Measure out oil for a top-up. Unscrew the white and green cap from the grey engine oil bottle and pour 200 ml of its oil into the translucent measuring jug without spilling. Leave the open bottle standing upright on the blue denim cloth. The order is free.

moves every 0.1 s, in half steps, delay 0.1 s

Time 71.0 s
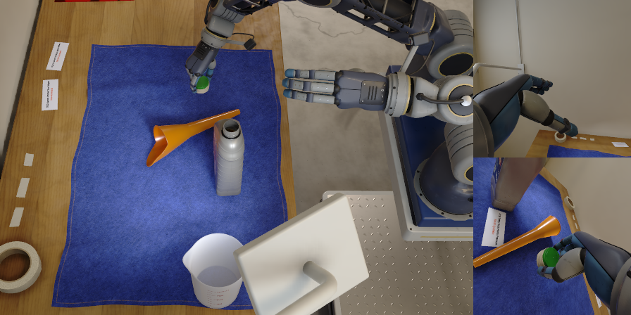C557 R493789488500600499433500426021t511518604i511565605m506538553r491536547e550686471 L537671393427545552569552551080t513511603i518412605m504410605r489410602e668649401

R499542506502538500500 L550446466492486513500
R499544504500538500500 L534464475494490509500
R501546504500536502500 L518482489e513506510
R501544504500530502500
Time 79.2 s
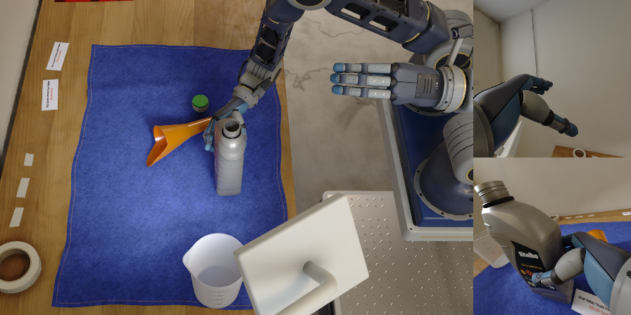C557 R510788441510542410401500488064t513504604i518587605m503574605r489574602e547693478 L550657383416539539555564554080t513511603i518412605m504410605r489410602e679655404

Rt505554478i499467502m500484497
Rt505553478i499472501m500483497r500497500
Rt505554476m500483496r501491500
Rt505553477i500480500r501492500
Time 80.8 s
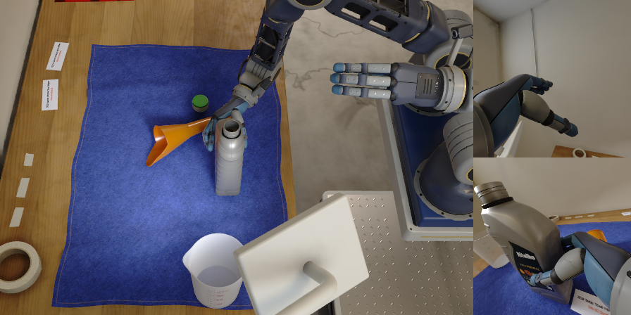C557 R509788442510542410401500488065t514502605i517580607m503579605r489578602e547693478 L550657383416539539555564554080t513511603i518412605m504410605r489410602e679655404

Rt500521499i500494501m500493500
Rt500515500i500496501m500496500
Rt499511499r500498500
Rt499508500i500500499
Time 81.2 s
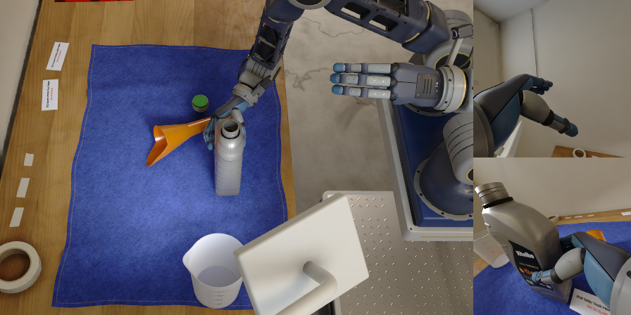C557 R510788442511542410401500488059t514506605i517580607m503574605r489577602e547693478 L550657383417539539555564554080t513511603i518412605m504410605r489410602e679655404

Rt499505500i500501500m500499500
Rt500518499i500493501m500496500
Rt502537492i500482501m500490499
Rt504552480i499470499m501484497
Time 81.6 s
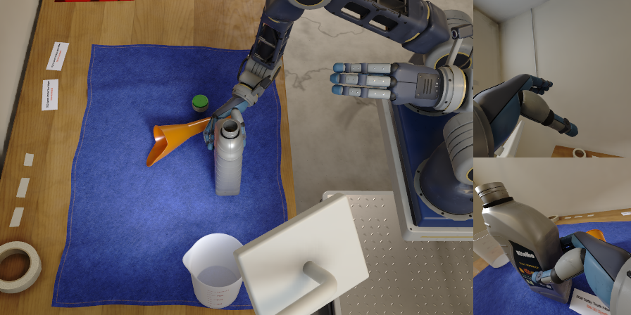C557 R509788442511542410401500488059t514505605i517580607m503574606r489575602e547693478 L550657383417539539555564554080t513511603i518412605m504410605r489410602e679655404

R502498500t504551479m501483496
Rt504551478i500473497m501480496r500497500
hold
Rr500491500
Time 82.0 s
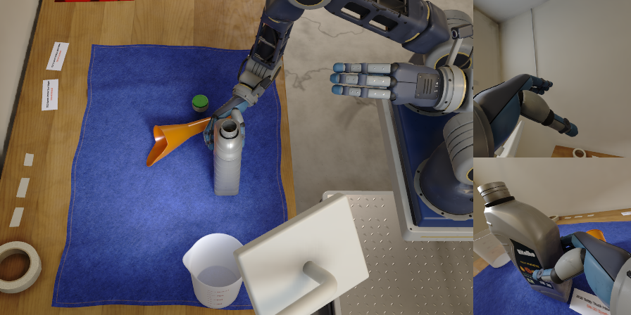C557 R510788442511542410401500488054t514509605i517575607m504575605r489575602e547693478 L550657383416539539555564554080t513511603i518412605m504410605r489410602e679655404

R502498500500500500500
hold
R502492500
R502484500498500500500
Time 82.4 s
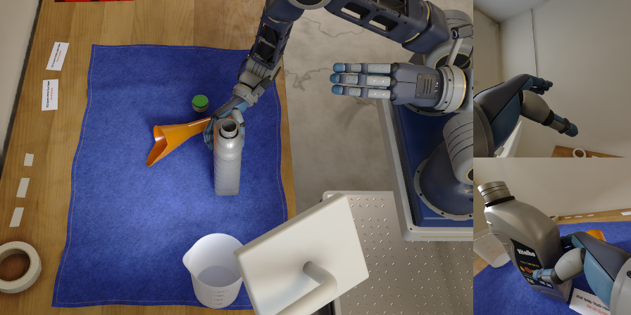C557 R510788442511542410401500488054t514509605i518575607m504575605r489575602e547693478 L549657383417539539555564554080t513511603i518412605m504410605r489410602e679655404

R502470500496500499500
R500454498494500499500
R499448484498502500500
R496446461508504501500
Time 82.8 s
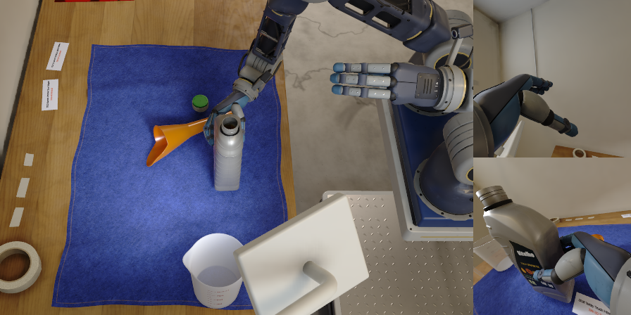C557 R509781442511540409401501489054t513509605i517575607m503575605r489575602e549688478 L550657383416539539555564554080t513511603i518412605m504410605r489410602e680655403

R494452436516504503500e536442439
R492460424524504504500
R491466419526506502500
R491464419526508502500
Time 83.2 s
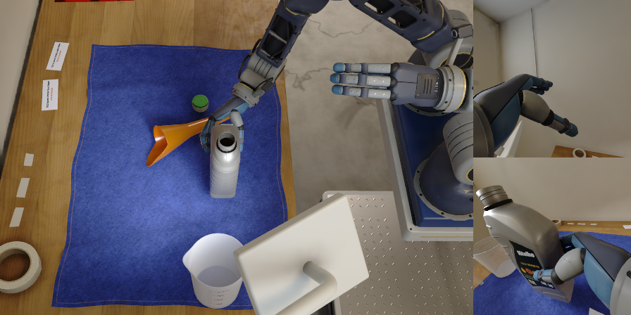C557 R507773428507553416400501492054t513509605i517575607m503575605r489575602e557676467 L550657383416539539555564554080t513511603i518412605m504410605r489410602e680655404

R491464417528506503500
R491466417528506503500
R495468432528506503500
R499474459526504502500
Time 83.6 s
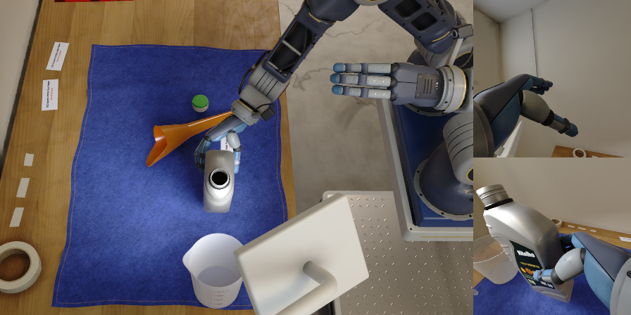C557 R505767410503570429400501497054t513509605i517575607m503575605r489575602e568667454 L550657383416539539555564554080t513511603i518412605m504410605r489410602e679655404

R501480480526500502500
R502486488528500501500
R502486490528500501500t506551478i499473497m500479496r501492500
R501490492528500503500
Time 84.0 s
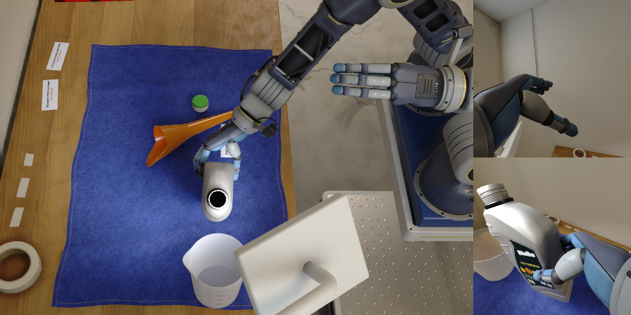C557 R505765406502583445400501498054t513509605i517575607m503575605r489575602e576662447 L550657383416539539555564554080t513511603i518412605m504410605r489410602e679655404

R501492492526500502500
R503492496520500501500
R502494500510500502500
R500494500504500501500
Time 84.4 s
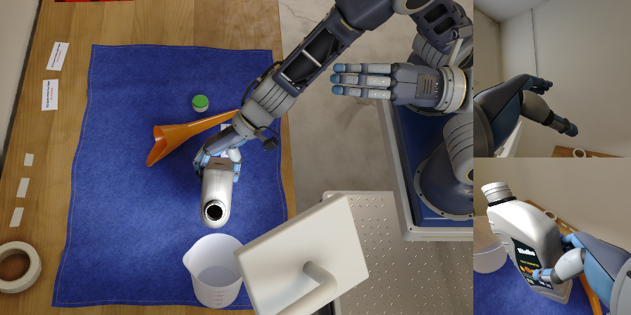C557 R505764405501592460400500498054t515509605i516576607m502575605r489574602e580661442 L550657383416539539555564554080t513511603i518412605m504410605r489410602e679655404

hold
hold
hold
R514494500504498499500
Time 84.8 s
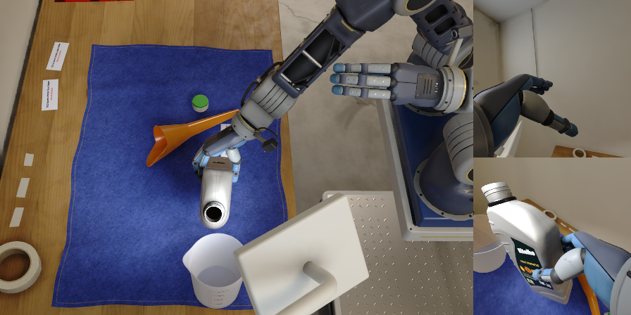C557 R505764405501592461400501498054t515509605i516576607m502575605r489574602e581661442 L550657383416539539555564554080t513511603i518412605m504410605r489410602e679655404

R525494498509496495500
R519494497509498497500
R506494499508500499500t502550478r501492500
R502494500508500499500
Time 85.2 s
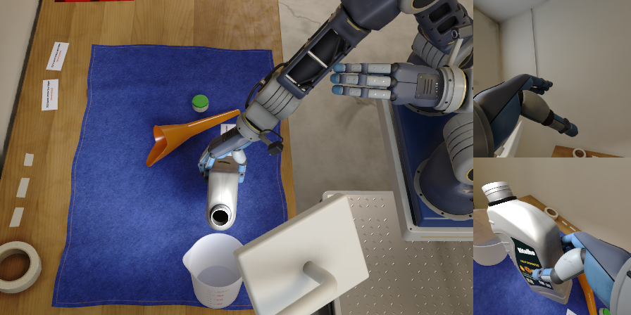C557 R508765405504594466400503497054t515509605i516576607m502575605r489574602e582660442 L550657383416539539555564554080t513511603i518412605m504410605r489410602e679655404

R502492502508500499500
R503492505508500499500
R502492502508500501500
R502492502508500501500
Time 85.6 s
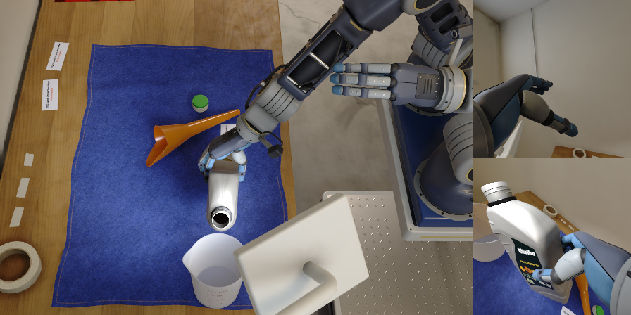C557 R508764405504596472400504497054t515509605i516576607m502575605r489574602e583659441 L550657383416539539555564554080t513511603i518412605m504410605r489410602e679655404

R502492500508500499500
R502492502508500499500
R502492502508500501500
R504490503508500501500
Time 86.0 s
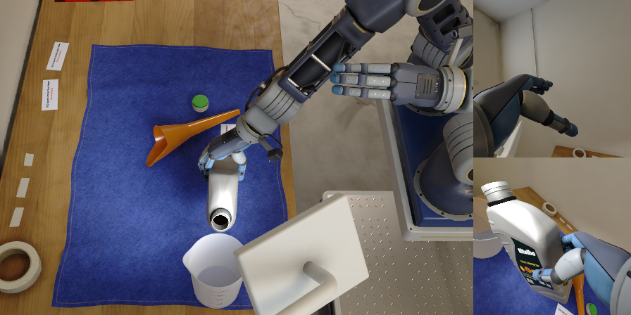C557 R508764406504598478400504497054t515509605i516576607m502575605r489574602e584659440 L550657383416539539555564554080t513511603i518412605m504410605r489410602e679655404

R502490500508500499500
R502490502508500499500
R502490502508500499500t501550478i501473497m502479496
R502490498508500499500
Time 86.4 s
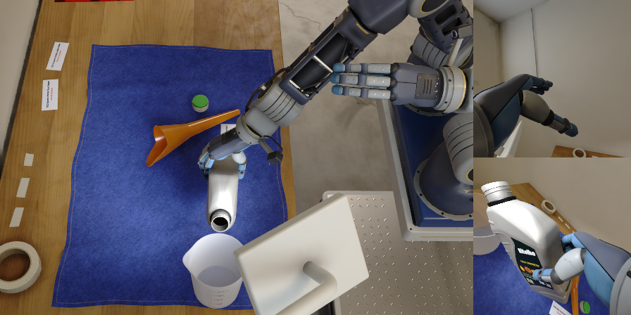C557 R508763406505599485400505498054t515509605i516576607m502575605r489574602e585659439 L549657383417539539555564554080t513511603i518412605m504410605r489410602e679655404

R502490498508500501500
R502492500508500501500
hold
R502494502502500500500
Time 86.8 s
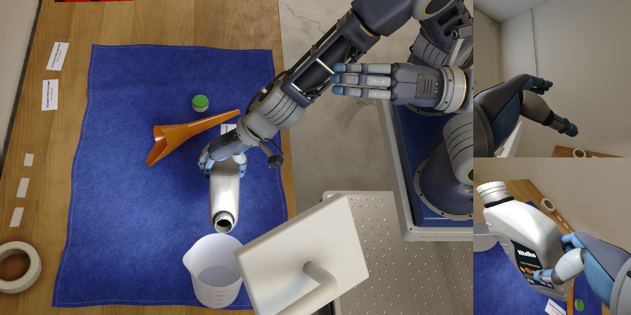C557 R508762406505599490400505498054t513509605i517575607m504575605r489575602e586659438 L550657383416539539555564554080t513511603i518412605m504410605r489410602e679655404

hold
hold
hold
hold
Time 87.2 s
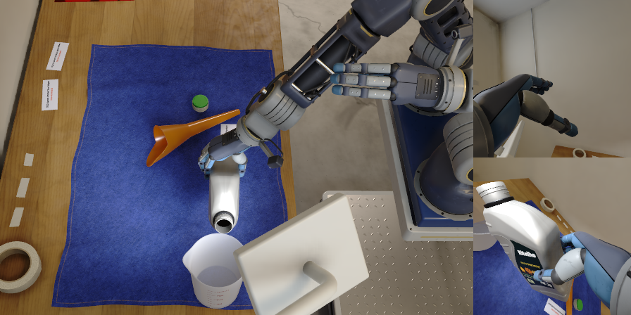C557 R508762406505599491400505498054t513509605i517575607m504575605r489575602e586659438 L550657383416539539555564554080t513511603i518412605m504410605r489410602e679655404

hold
hold
hold
Rt504550478r501492499
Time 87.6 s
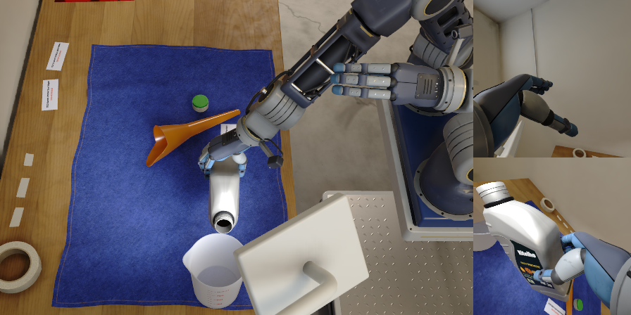C557 R508762406505599491400505498054t512509605i517575607m504575605r489575602e586659438 L550657383416539539555564554080t513511603i518412605m504410605r489410602e679655404

hold
hold
R502492500
R502492500502500500500
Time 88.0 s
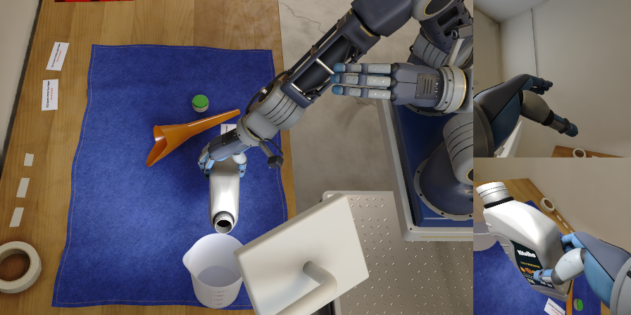C557 R508762406505599491400505498054t513509604i517575607m504575605r490575602e586659438 L550657383416539539555564554080t513511603i518412605m504410605r489410602e679655404

R502492500504500499500
R502492500504500499500
R502490500504500499500t505550478
R502490498506500501500
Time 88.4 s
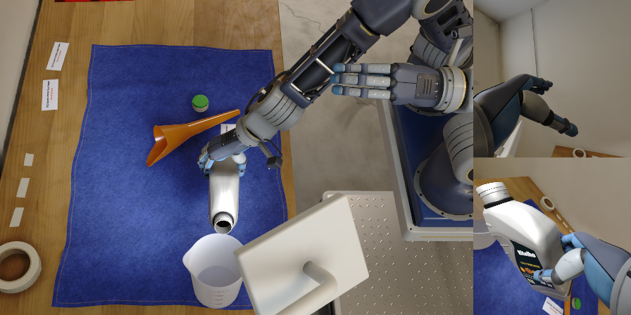C557 R508762406506600493400506498054t513509604i518575607m504575605r490575602e585659438 L549657383417539539555564554080t513511603i518412605m504410605r489410602e679655404

R502490500506500501500
R502490500504500499500
R502490500504500499500
R502492498506500501500
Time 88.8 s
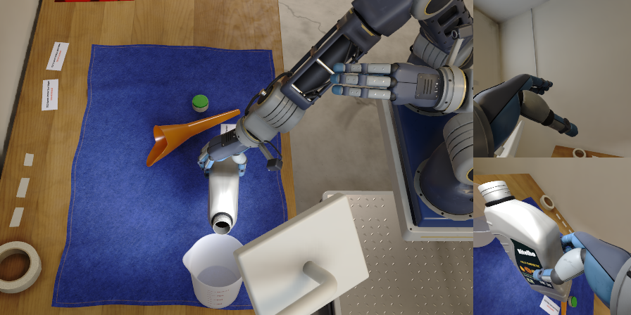C557 R508761406506600497400506499054t514509605i518576607m504575605r490575602e586659438 L550657383417539539555564554080t513511603i518412605m504410605r489410602e679655404

R502492498506500501500
R502490500504500501500
R502490502504500501500
R502490500506500501500e497500504
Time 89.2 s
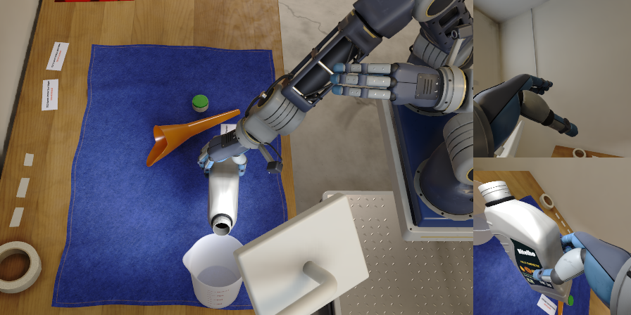C557 R508760406506600501400506499054t514509605i518576607m504575605r490575602e586659437 L550657383417539539555564554080t513511603i518412605m504410605r489410602e679655404

R500490498506500501500
R502490500504500499500
R504492499504500499500
R502492500 L504498501
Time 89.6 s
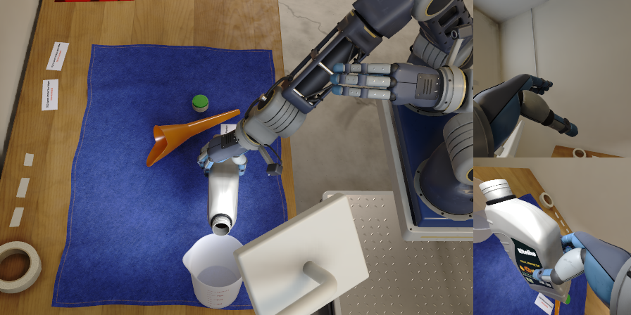C557 R508760406507600505400507499054t514509605i518576607m504575605r490575602e586660437 L550657383416539539555564554080t513511603i518412605m504410605r489410602e679655404

hold
hold
hold
hold
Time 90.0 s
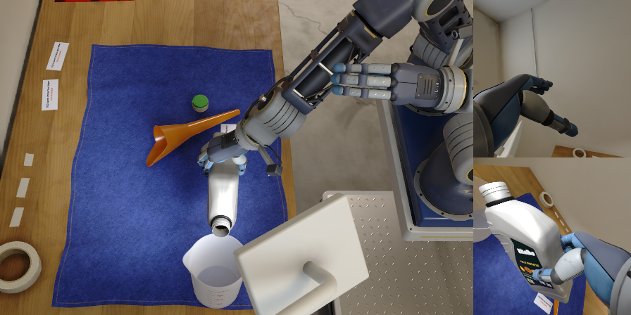C557 R508759406507600506400507499054t515509605i518576607m504575605r490575602e586660437 L550657383416539539555564554080t513511603i518412605m504410605r489410602e680655403

hold
hold
hold
hold
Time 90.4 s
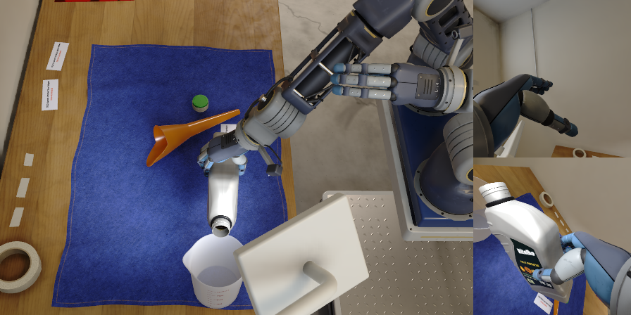C557 R508759406507600506400507499054t515509605i517576607m504575605r490575602e586660437 L550657383416539539555564554080t513511603i518412605m504410605r489410602e680655403

hold
hold
hold
hold
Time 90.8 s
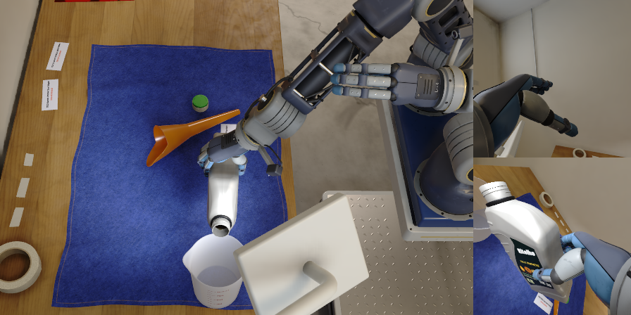C557 R508759406507600506400507499054t515509605i517576607m504575605r490575602e586660437 L550657383416539539555564554080t513511603i518412605m504410605r489410602e680655403

hold
hold
hold
hold
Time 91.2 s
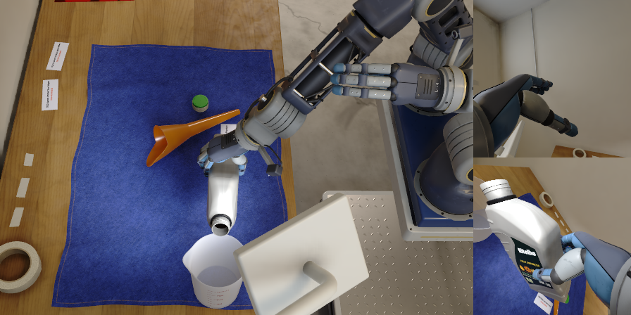C557 R508759406507600506400507499054t515509605i517576607m504575605r490575602e586660437 L550657383416539539555564554080t513511603i518412605m504410605r489410602e680655403

R502494500502500500500
R502492498504500501500
R502490498506500501500
hold
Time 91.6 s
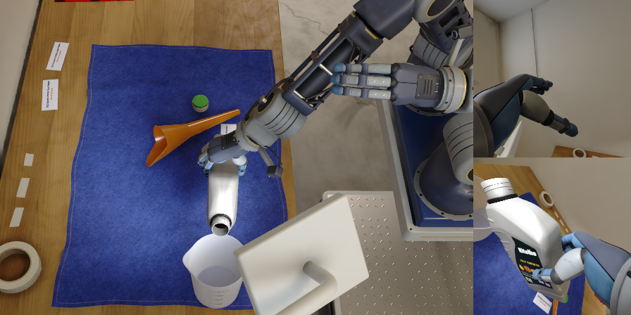C557 R508759405506599508400507499054t515509605i517576607m504575605r490575602e586660437 L550657383416539539555564554080t513511603i518412605m504410605r489410602e680655403

R502492500504500501500
R502492500506500501500
R502490500506500501500
R500490500504500501500
